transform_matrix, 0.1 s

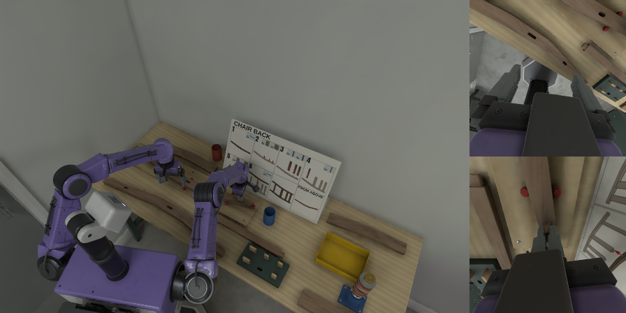R 612 -285 76, 1 0 -100, 98 -19 1, 9. L 506 -2 293, 0 0 -100, 0 -100 0, 94. Base. Camera -237 -437 1381, 64 13 -76, 17 -99 -3
right matrix: 0.188 0.982 0.006 0.612 0.982 -0.188 -0.003 -0.285 -0.002 0.007 -1.000 0.076; gripper: 0.009
left matrix: 1.000 0.000 0.000 0.506 0.000 -1.000 0.000 -0.002 0.000 0.000 -1.000 0.293; gripper: 0.094
base: 0.000 0.000 0.000

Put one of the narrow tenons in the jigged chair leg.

right matrix: 0.188 0.982 0.007 0.611 0.982 -0.188 -0.003 -0.285 -0.002 0.007 -1.000 0.069; gripper: 0.000
